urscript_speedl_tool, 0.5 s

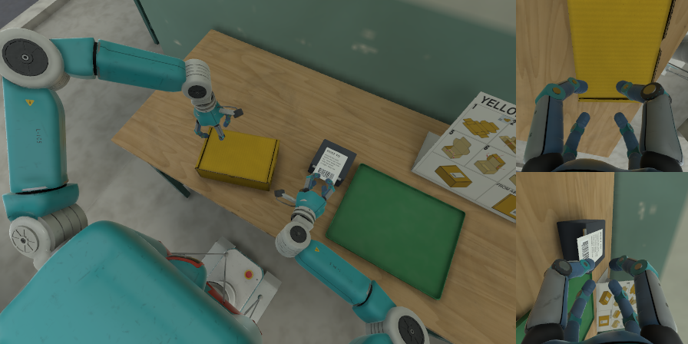R 159 695 249, 46 37 81, 75 -65 -13, 30, tips 0 -22 124, 22 0 123, 0 22 123, -22 0 123. L -156 660 418, 2 100 1, 54 0 -84, 54, tips 0 33 123, 33 0 123, 0 -34 123, -34 0 123. Base. Camera 1632, -3 92 38, 100 4 0

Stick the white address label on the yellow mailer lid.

speedl(in_tool([-0.059, -0.046, 0.077, -0.02, -0.02, 0.01]), a=5) # right
rq_move(194) # right
set_thumb([0.000, 0.000, 0.000]) # right
set_index([0.000, 0.000, 0.000]) # right
set_middle([0.000, 0.000, 0.000]) # right
set_ring([0.000, 0.000, 0.000]) # right
speedl(in_tool([0.001, 0.002, 0.000, 0.00, 0.00, 0.00]), a=5) # left
rq_move(147) # left
set_thumb([0.000, 0.000, 0.000]) # left
set_index([0.000, 0.000, 0.000]) # left
set_middle([0.000, 0.000, 0.000]) # left
set_ring([0.000, 0.000, 0.000]) # left
set_base([0.000, 0.000, 0.000])
